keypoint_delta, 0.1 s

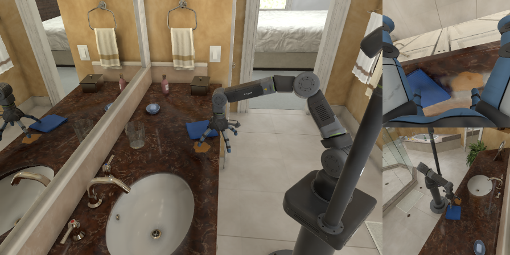R 119 784 1082, -1 100 1, -91 0 -42, 150, tips 0 -107 133, 107 0 133, 0 107 133, -108 0 133. Camera 1684, -1 54 84, 100 3 0

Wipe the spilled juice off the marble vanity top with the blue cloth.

R503500452500500498500500498t500500500i500500500m500500500r502500501
